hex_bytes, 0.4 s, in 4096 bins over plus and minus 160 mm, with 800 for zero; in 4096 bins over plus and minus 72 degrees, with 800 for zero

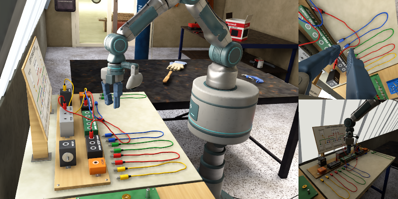R -105 497 1120, 3 100 -6, 86 -5 -51, 23. Base. Camera 655, 3 38 92, 100 -7 0

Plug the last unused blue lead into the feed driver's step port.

8C17409E86CA719ADFBEE800800800
